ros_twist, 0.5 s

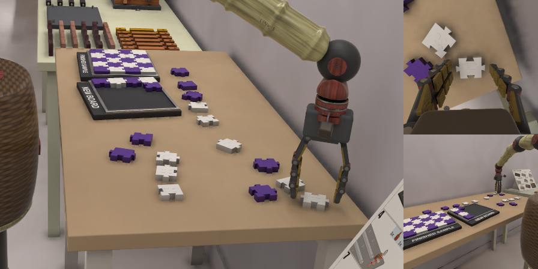R 720 -451 34, 0 0 -100, 86 -51 0, 75. Base. Camera 59 -1533 659, 32 86 -39, 95 -31 9

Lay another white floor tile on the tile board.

twist: {linear: {x: 0.001, y: 0.001, z: -0.007}, angular: {x: 0.00, y: 0.00, z: 0.02}}
gripper: {position: 0.055}
cmd_vel: {linear: {x: 0.000, y: 0.000}, angular: {z: 0.000}}
